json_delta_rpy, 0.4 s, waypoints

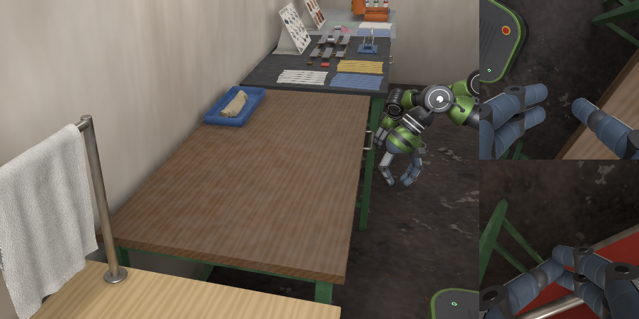R 497 -497 740, 34 0 -94, 36 93 13, 0, tips 0 -4 144, 12 3 145, -12 2 146. L 441 224 963, 0 0 -100, 91 42 0, 22, tips 0 20 145, 12 -19 146, -12 -19 147. Base. Camera 515 1398 1585, 27 -85 -45, -96 -29 -3

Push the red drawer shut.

{"right": {"position": {"x": -7.1, "y": -0.2, "z": 0.9}, "thumb": {"thumb_x": 0.0, "thumb_y": 7.4, "thumb_z": -3.3}, "index": {"index_x": 0.0, "index_y": -4.8, "index_z": -2.0}, "middle": {"middle_x": 0.0, "middle_y": -5.1, "middle_z": -2.3}}, "left": {"position": {"x": -0.4, "y": 0.1, "z": 0.1}, "thumb": {"thumb_x": 0.0, "thumb_y": -0.1, "thumb_z": 0.0}, "index": {"index_x": 0.0, "index_y": -0.4, "index_z": 0.3}, "middle": {"middle_x": 0.0, "middle_y": 0.4, "middle_z": 0.0}}, "base": {"forward": -0.2, "left": 0.0, "turn_left": 0.0}}
